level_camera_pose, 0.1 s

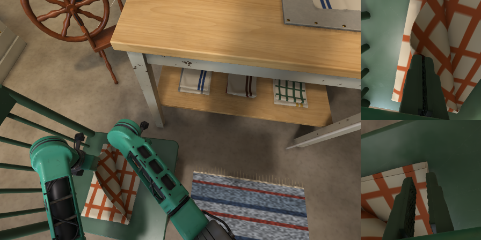R -169 735 142, 0 100 0, 99 0 -15, 16. L -335 680 73, 0 100 0, 99 0 -15, 2. Base. Camera 1224, 0 93 36, 100 0 0
R458684286500600500599500485016 L416670268500600500599500485002 B500500500

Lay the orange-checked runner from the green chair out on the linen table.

R457685285500600500599500485022 L416670268500600500599500485000
